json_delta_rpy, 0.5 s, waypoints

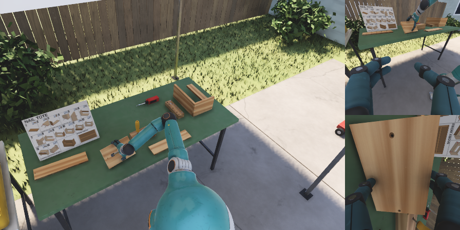R 483 -505 78, 48 -49 -73, 52 -51 68, 113, tips 0 -68 145, 12 63 147, -12 62 147. L 473 210 94, 13 -96 -26, -99 -13 -4, 50, tips 0 34 146, 12 -33 146, -12 -33 146. Base. Camera 94 464 1359, 3 -73 -68, -100 -8 5

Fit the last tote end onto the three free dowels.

{"right": {"position": {"x": -17.3, "y": 18.6, "z": 3.6}, "rotation": {"roll": -14.3, "pitch": -13.2, "yaw": 2.0}, "grip": 0.76, "thumb": {"thumb_x": 0.0, "thumb_y": 14.5, "thumb_z": 3.1}, "index": {"index_x": 0.0, "index_y": -10.6, "index_z": 2.3}, "middle": {"middle_x": 0.0, "middle_y": -10.8, "middle_z": 1.7}}, "left": {"position": {"x": 0.7, "y": -0.5, "z": -0.4}, "rotation": {"roll": 0.1, "pitch": 0.1, "yaw": 0.0}, "thumb": {"thumb_x": 0.0, "thumb_y": -0.3, "thumb_z": 0.0}, "index": {"index_x": 0.0, "index_y": -0.9, "index_z": 0.0}, "middle": {"middle_x": 0.0, "middle_y": -0.3, "middle_z": 0.0}}, "base": {"forward": 0.0, "left": -0.1, "turn_left": 0.0}}
